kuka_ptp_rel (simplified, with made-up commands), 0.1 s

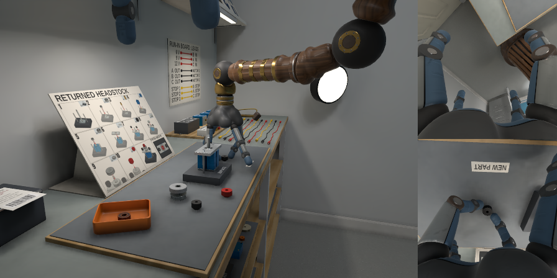R joints 26 9 13 78 -2 -87 -75, 500 -550 32, -1 0 -100, 80 60 -1, 30, tips 0 -25 178, 145 0 159, 0 24 177, -145 0 159. L joints -66 62 96 120 -63 -99 37, 559 205 368, 0 0 -100, 0 -100 0, 195, tips 0 110 179, 110 0 179, 0 -110 179, -110 0 179. Torso joints 681. Base. Camera 412 435 322, 14 -96 -23, -99 -15 0

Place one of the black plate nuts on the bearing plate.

R: GRIP(30.6)
R: SET_thumb({thumb_x 0.0, thumb_y 2.5, thumb_z 0.4})
R: SET_ring({ring_x -1.0, ring_y 0.0, ring_z 0.0})
